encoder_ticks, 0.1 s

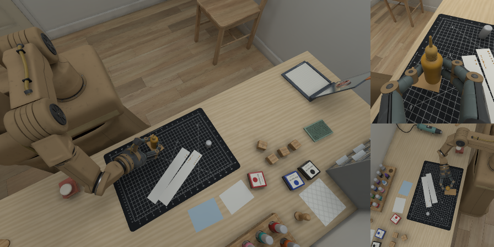R joints 92 78 82 32 79 -93, 221 -253 81, 76 34 -55, 41 -91 1, 24, tips 0 -20 122, 10 19 123, -10 19 123. Torso joints 496. Camera 227 -491 698, 20 37 -91, 88 -48 -1
3094,2938,2979,2415,2948,985,24,0,-20,122,10,19,123,-10,19,123,496

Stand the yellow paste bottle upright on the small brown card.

3117,3066,2837,2335,3095,923,10,0,-11,119,10,13,122,-10,13,122,496
